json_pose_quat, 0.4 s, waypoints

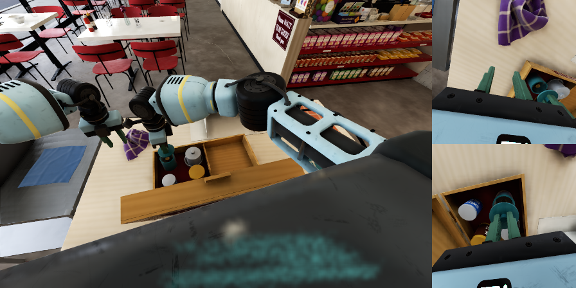R 510 56 137, -1 1 -100, 100 -3 -1, 14. L 571 219 164, 1 0 -100, 7 -100 0, 40. Base. Head -17 52. Camera 105 -22 621, 59 -18 -78, -30 -96 0
{"right": {"position": [0.510, 0.056, 0.137], "rotation": [0.006, -0.717, -0.697, 0.001], "gripper": 0.014}, "left": {"position": [0.571, 0.219, 0.164], "rotation": [0.000, 0.999, 0.036, 0.003], "gripper": 0.040}, "base": [0.000, 0.000, 0.000], "head": [-0.301, 0.900]}

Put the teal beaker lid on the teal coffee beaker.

{"right": {"position": [0.511, 0.066, 0.135], "rotation": [0.005, -0.717, -0.697, 0.000], "gripper": 0.000}, "base": [0.000, 0.000, 0.001], "head": [-0.302, 0.899]}
